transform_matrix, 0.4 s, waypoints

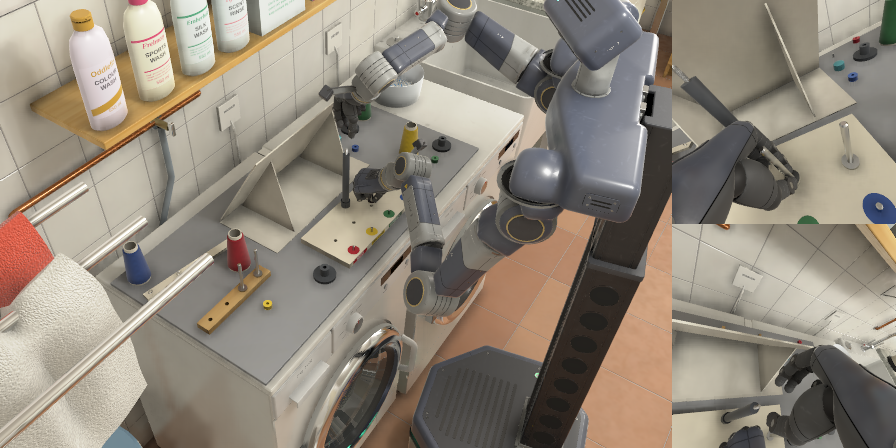R 533 -57 279, -1 0 -100, 70 -71 -1, 32, tips 15 24 125, 24 70 126, 6 71 126, -10 40 66, -21 39 60. L 472 -79 59, 4 -22 -97, -99 13 -7, 0, tips 16 -38 124, 16 -56 126, 7 -45 63, -10 -43 56, -22 -42 51. Base. Camera 68 1162 1229, 27 -66 -70, -93 -38 0
right matrix: 0.711 0.703 -0.010 0.533 0.703 -0.711 -0.002 -0.057 -0.009 -0.006 -1.000 0.279; gripper: 0.032; thumb: 0.015 0.024 0.125; index: 0.024 0.070 0.126; middle: 0.006 0.071 0.126; ring: -0.010 0.040 0.066; little: -0.021 0.039 0.060
left matrix: -0.147 -0.988 0.042 0.472 -0.967 0.134 -0.219 -0.079 0.211 -0.072 -0.975 0.059; gripper: 0.000; thumb: 0.016 -0.038 0.124; index: 0.016 -0.056 0.126; middle: 0.007 -0.045 0.063; ring: -0.010 -0.043 0.056; little: -0.022 -0.042 0.051
base: 0.000 0.000 0.000

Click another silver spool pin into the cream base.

right matrix: 0.711 0.703 -0.010 0.534 0.703 -0.711 -0.003 -0.057 -0.009 -0.005 -1.000 0.278; thumb: 0.015 0.023 0.125; middle: 0.006 0.070 0.126
left matrix: -0.147 -0.988 0.041 0.471 -0.966 0.134 -0.219 -0.079 0.211 -0.072 -0.975 0.050; thumb: 0.016 -0.048 0.120; index: 0.018 -0.045 0.122; middle: 0.007 -0.045 0.062; little: -0.021 -0.042 0.051
